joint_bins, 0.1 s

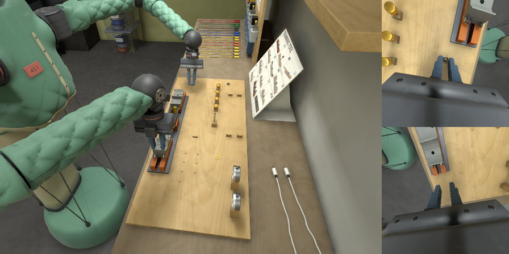R joints 98 56 -98 120 -88 86 -27, 667 -235 163, 1 0 -100, 100 1 1, 21. L joints 93 67 -106 113 106 -60 129, 689 311 63, 0 -43 -90, -100 -1 0, 14. Torso joints 675. Base. Camera 867 -742 720, -13 73 -67, 99 15 -3

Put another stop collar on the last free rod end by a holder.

127 128 128 128 127 127 128 49 117 132 134 127 152 139 106 16 131 128 128 128
